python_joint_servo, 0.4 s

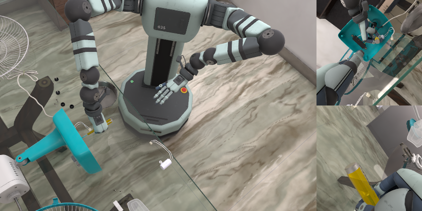R joints 121 26 27 86 22 -18 -68, 570 -225 56, -12 -25 -96, 72 65 -26, 0, tips 14 35 103, 15 42 104, 5 39 51, -9 36 47. L joints 121 33 44 144 15 49 -50, 386 35 101, 23 -18 -96, -74 60 -29, 23, tips 47 -87 62, 23 -122 80, 4 -124 92, -15 -121 82. Torso joints 638. Camera 1059 -27 1133, -51 3 -86, -13 99 11
right.servo_j([2.109, 0.449, 0.469, 1.509, 0.379, -0.312, -1.187])
right.gripper.move(0.000)
right.move_thumb(0.014, 0.035, 0.103)
right.move_index(0.015, 0.042, 0.104)
right.move_middle(0.005, 0.039, 0.051)
right.move_ring(-0.009, 0.036, 0.047)
left.servo_j([2.104, 0.575, 0.769, 2.513, 0.264, 0.852, -0.867])
left.gripper.move(0.023)
left.move_thumb(0.047, -0.087, 0.062)
left.move_index(0.023, -0.122, 0.080)
left.move_middle(0.004, -0.124, 0.092)
left.move_ring(-0.015, -0.121, 0.082)
torso.move(0.638)

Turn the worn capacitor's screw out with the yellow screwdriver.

right.servo_j([2.028, 0.168, 0.379, 1.221, 0.562, -0.650, -1.199])
right.move_thumb(0.017, 0.065, 0.085)
right.move_index(0.020, 0.017, 0.088)
right.move_middle(0.005, 0.038, 0.052)
left.servo_j([2.104, 0.573, 0.769, 2.512, 0.264, 0.851, -0.865])
left.gripper.move(0.024)
left.move_thumb(0.047, -0.087, 0.063)
left.move_middle(0.004, -0.129, 0.086)
